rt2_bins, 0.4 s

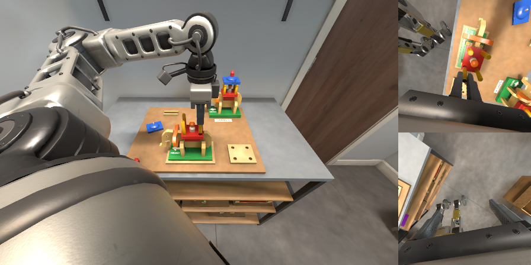R 368 -285 1159, 0 0 -100, 0 -100 0, 110. L 326 271 1067, 0 0 -100, 72 70 0, 11. Base. Head 44 45. Camera 98 57 1321, 51 49 -71, 69 -72 0

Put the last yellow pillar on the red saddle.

0 128 128 128 128 128 128 0 128 128 120 128 128 128 255 128 128 128 128 128
